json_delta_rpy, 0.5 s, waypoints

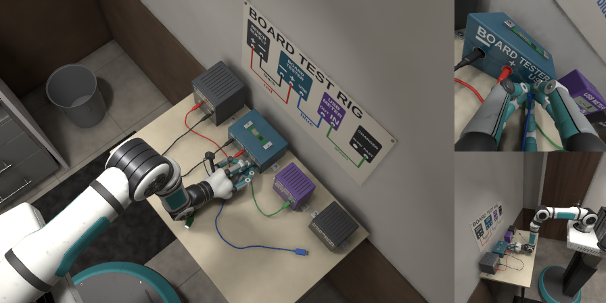R 695 127 44, 96 5 -28, -2 -97 -24, 8, tips 0 -13 145, 11 -4 145, 7 11 145, -7 8 144, -11 -4 144. Base. Camera 385 -274 1369, 20 33 -92, 85 -53 -1

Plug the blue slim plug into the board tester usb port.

{"arm": {"position": {"x": 5.6, "y": 0.3, "z": -0.2}, "grip": 0.00, "thumb": {"thumb_x": 0.0, "thumb_y": 12.1, "thumb_z": -6.0}, "index": {"index_x": -15.3, "index_y": 5.2, "index_z": -10.4}, "middle": {"middle_x": -10.5, "middle_y": -15.0, "middle_z": -10.3}, "ring": {"ring_x": 8.8, "ring_y": -11.2, "ring_z": -9.1}, "little": {"little_x": 14.9, "little_y": 6.0, "little_z": -9.0}}}
